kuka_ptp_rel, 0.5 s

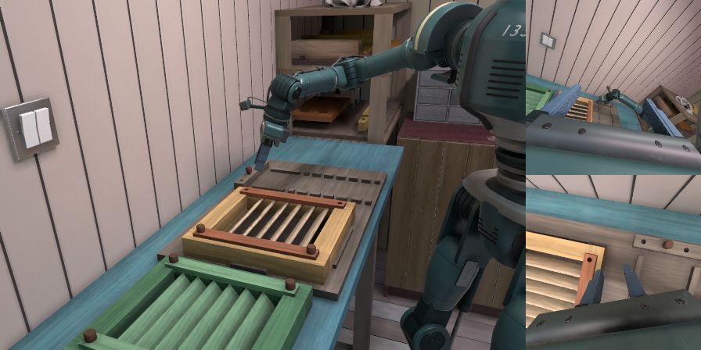R joints 47 60 -54 107 54 -80 52, 498 -328 122, 35 -7 -93, -20 -98 -1, 36. L joints 82 44 -8 143 -89 84 67, 284 101 574, 59 -78 -18, -71 -62 35, 110. Torso joints 486. Base. Camera 713 720 529, -19 -90 -38, -97 22 -4

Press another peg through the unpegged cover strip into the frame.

R: PTP_REL {A1 -3.70, A2 6.94, A3 3.58, A4 -9.96, A5 2.61, A6 6.12, A7 -0.79}
L: PTP_REL {A1 0.05, A2 0.00, A3 -0.01, A4 0.01, A5 0.01, A6 0.01, A7 0.04}
